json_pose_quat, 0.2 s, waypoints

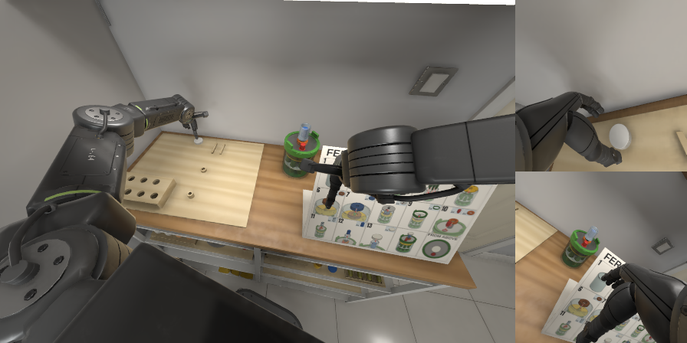R 402 -29 1105, 0 0 -100, 100 0 0, 81, tips 13 -10 103, 18 89 104, 3 90 105, -11 90 102, -24 88 86. L 616 573 928, 0 -1 -100, -73 -69 1, 64, tips 13 -1 105, 20 -78 105, 6 -77 105, -8 -34 55, -18 -33 50. Base. Head 24 49. Camera 125 34 1424, 59 26 -76, 41 -91 0
{"right": {"position": [0.402, -0.029, 1.105], "rotation": [0.000, -0.707, -0.707, 0.001], "gripper": 0.081, "thumb": [0.013, -0.010, 0.103], "index": [0.018, 0.089, 0.104], "middle": [0.003, 0.090, 0.105], "ring": [-0.011, 0.090, 0.102], "little": [-0.024, 0.088, 0.086]}, "left": {"position": [0.616, 0.573, 0.928], "rotation": [0.004, 0.919, -0.395, 0.000], "gripper": 0.064, "thumb": [0.013, -0.001, 0.105], "index": [0.020, -0.078, 0.105], "middle": [0.006, -0.077, 0.105], "ring": [-0.008, -0.034, 0.055], "little": [-0.018, -0.033, 0.050]}, "base": [0.000, 0.000, 0.000], "head": [0.419, 0.860]}

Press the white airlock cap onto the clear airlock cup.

{"right": {"position": [0.402, -0.029, 1.106]}, "left": {"position": [0.617, 0.574, 0.922], "rotation": [0.001, 0.919, -0.394, 0.000], "index": [0.020, -0.077, 0.105]}}
